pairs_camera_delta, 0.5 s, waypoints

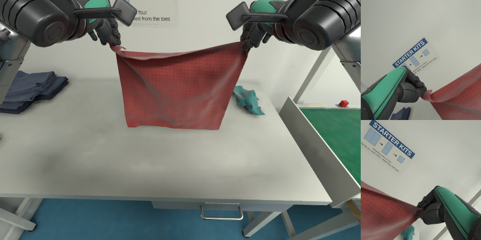R 159 -185 395, -1 20 98, -1 -98 20, 0, tips 14 42 124, 21 51 126, 3 49 126, -13 47 122, -27 48 109. L -157 -188 388, 0 19 98, 1 98 -19, 0, tips 13 -47 123, 21 -49 125, 3 -51 126, -12 -47 122, -28 -49 110. Base. Head 0 38. Camera 1324, 0 -72 -69

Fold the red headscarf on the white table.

R: position x=+0 y=+0 z=+0 rotation rx=+0.1 ry=+0.0 rz=+0.0 thumb thumb_x=+5 thumb_y=+32 thumb_z=-17 index index_x=-1 index_y=-20 index_z=-9 middle middle_x=+2 middle_y=-11 middle_z=-6 ring ring_x=+0 ring_y=+0 ring_z=+0 little little_x=+0 little_y=+0 little_z=+0 | L: position x=-1 y=+0 z=-1 rotation rx=+0.4 ry=-0.2 rz=+0.2 thumb thumb_x=+6 thumb_y=-27 thumb_z=-15 index index_x=-3 index_y=+17 index_z=-8 middle middle_x=+2 middle_y=+11 middle_z=-6 ring ring_x=+0 ring_y=-1 ring_z=+0 little little_x=+0 little_y=-1 little_z=+0 | base forward=-75 left=+81 turn_left=+0.0
